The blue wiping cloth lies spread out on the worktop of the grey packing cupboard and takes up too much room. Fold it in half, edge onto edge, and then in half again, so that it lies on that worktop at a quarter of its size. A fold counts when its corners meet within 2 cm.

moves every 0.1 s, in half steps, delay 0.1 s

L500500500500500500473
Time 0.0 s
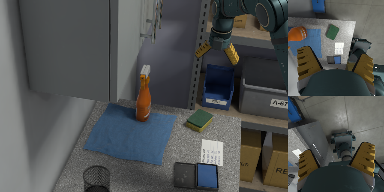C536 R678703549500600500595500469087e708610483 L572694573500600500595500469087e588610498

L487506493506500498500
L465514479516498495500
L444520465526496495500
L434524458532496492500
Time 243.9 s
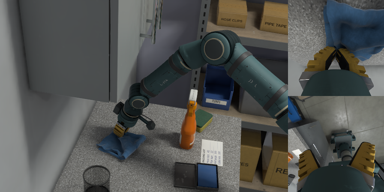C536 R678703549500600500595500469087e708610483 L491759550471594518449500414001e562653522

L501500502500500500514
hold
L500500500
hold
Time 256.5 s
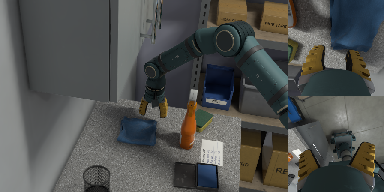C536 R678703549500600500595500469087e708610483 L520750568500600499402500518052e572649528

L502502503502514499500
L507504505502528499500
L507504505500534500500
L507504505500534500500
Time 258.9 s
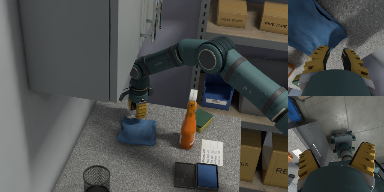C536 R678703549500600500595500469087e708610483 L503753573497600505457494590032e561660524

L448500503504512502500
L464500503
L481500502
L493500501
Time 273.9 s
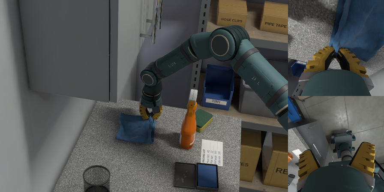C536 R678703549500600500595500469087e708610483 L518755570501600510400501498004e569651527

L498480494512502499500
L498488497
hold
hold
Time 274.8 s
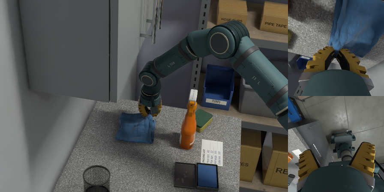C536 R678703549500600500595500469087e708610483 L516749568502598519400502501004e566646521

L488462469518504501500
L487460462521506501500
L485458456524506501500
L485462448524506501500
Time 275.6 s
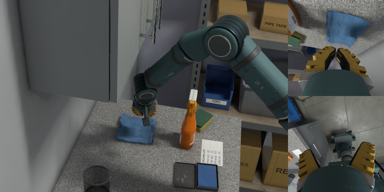C536 R678703549500600500595500469087e708610483 L511735549503587549400499508004e559631496

L486496437504504505500e492488461
L488502436498502504500
L490508436498500504500
L492516438498500504500
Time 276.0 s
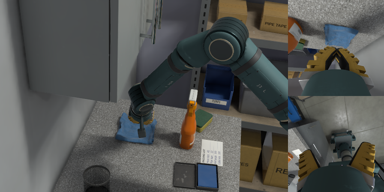C536 R678703549500600500595500469087e708610483 L508734536502585552401495511000e557629487

L492518448498502504500
L496512470
hold
hold
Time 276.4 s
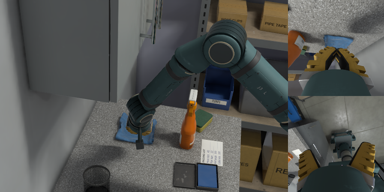C536 R678703549500600500595500469087e708610483 L507737527500586551401493511000e556629484

L503504523492502499540
L506510546483502501540
L510514571474504503540
L511516585468504502540
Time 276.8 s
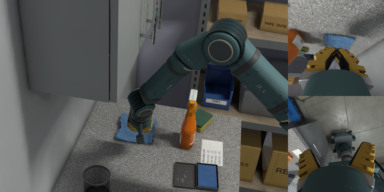C536 R678703549500600500595500469087e708610483 L508738533501590545401494513000e556629487

L512516590466504502540
L514520591464504503540
L515524590464504503521
L517526589466504502500
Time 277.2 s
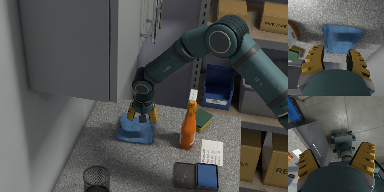C536 R678703549500600500595500469087e708610483 L510742551501598522402497518060e561635506

L518528580468504502500
L517528570474504503500
L514522553486502501500
L509514537494500499500
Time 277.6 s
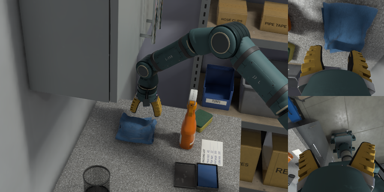C536 R678703549500600500595500469087e708610483 L514748567500600501402500521062e568648524

L504508518
hold
hold
L500500500
L497500500501502502474
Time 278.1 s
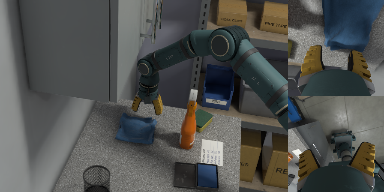C536 R678703549500600500595500469087e708610483 L515749571500600500402500521062e569652528

L485500504501512502500
L472502507501524504500
L459504509502532506500
L455504510504536505500
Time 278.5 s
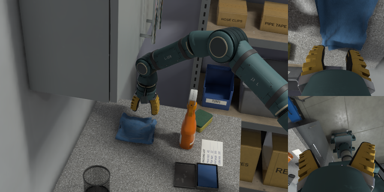C536 R678703549500600500595500469087e708610483 L512749572499600500404499529042e568654527

L453502512504538505500
L453502512502538506500
L453502512503538508500
L455506510504536505500
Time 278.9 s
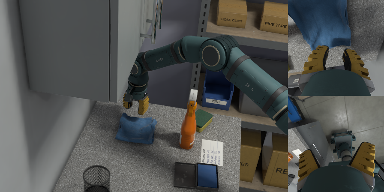C536 R678703549500600500595500469087e708610483 L502750574495600503415494553038e563661526

L457518511502522503500
L462532510
L478540507
L491540505
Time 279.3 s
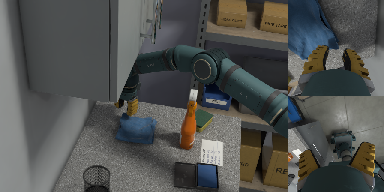C536 R678703549500600500595500469087e708610483 L493753576494600505426492566038e558672525

L498532501
L500524500501500502484
L503514498
L505506496500500500475
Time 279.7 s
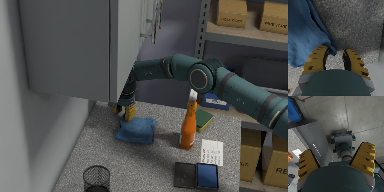C536 R678703549500600500595500469087e708610483 L492760577493600506426491566038e556679525

L506506495
L506504495500500500471
L506502495
L506500495
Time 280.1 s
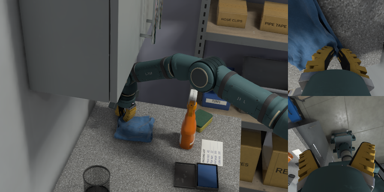C536 R678703549500600500595500469087e708610483 L493761576494600506426491566002e557677525

hold
hold
hold
hold
L500494497501502502500
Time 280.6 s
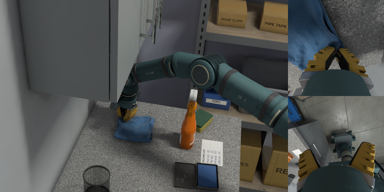C536 R678703549500600500595500469087e708610483 L494761575493600506426491566001e557675525

L499484496502506503500
L499476496501508504500
L501472494501508504500
L502472493502508506500
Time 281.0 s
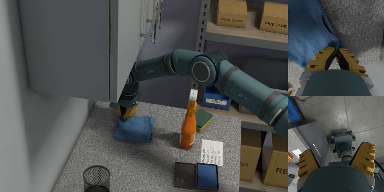C536 R678703549500600500595500469087e708610483 L494758574492599507428489569001e558671525

L504470492502508506500
L504474492501508504500
L502480493502506503500
L501488494501504502500
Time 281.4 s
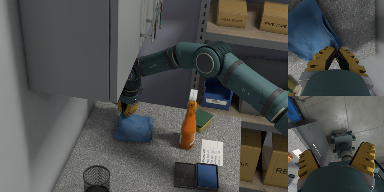C536 R678703549500600500595500469087e708610483 L494752573488599509433486573001e559663523

hold
L500500500
hold
hold
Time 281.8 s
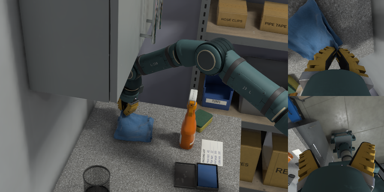C536 R678703549500600500595500469087e708610483 L495751572488599510434485574001e559661523

hold
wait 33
L498492491498508504500
L498482481498518507500
L498474471496526511500
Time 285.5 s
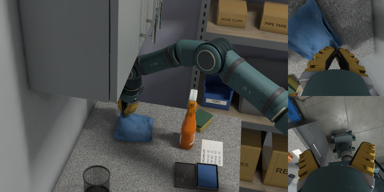C536 R678703549500600500595500469087e708610483 L494751572487599509436485575001e559660523

L497472464494530512500
L496474462494532512500
L495476461494534512500
L492478458494536512500
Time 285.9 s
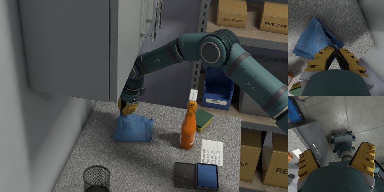C536 R678703549500600500595500469087e708610483 L494745565481598509454483587001e560651519

L494480457493534513500
L492484455493534513500
L492486455494534512500
L488490453492532509500
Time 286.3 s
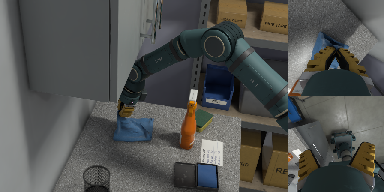C536 R678703549500600500595500469087e708610483 L492741556474596511479484596001e561643513

L487492452489532506500
L486496447488532504500
L486498447488532501500
L487502449487532500500
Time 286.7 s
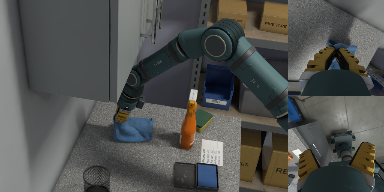C536 R678703549500600500595500469087e708610483 L490739546472595511503490599001e559638506

L487506449486532501500e483496465
L487510452487530503500
L489510457488528501500
L493510465490524500500
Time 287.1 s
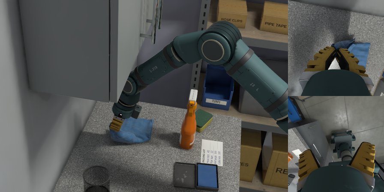C536 R678703549500600500595500469087e708610483 L487740535473596508525499597001e556638500

L495510471493518501500
L496506482496510501500
L498502494
hold
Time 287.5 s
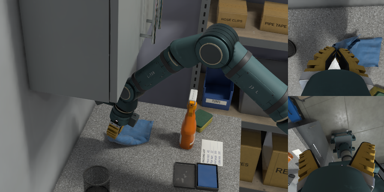C536 R678703549500600500595500469087e708610483 L486742529473596506538505592001e554638497

hold
hold
hold
hold
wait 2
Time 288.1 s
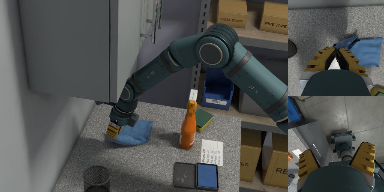C536 R678703549500600500595500469087e708610483 L486742529473596506538505592001e554638497

L495504491497504500500
L491510479493510498500
L486516470492514496500
L486520466489516496500
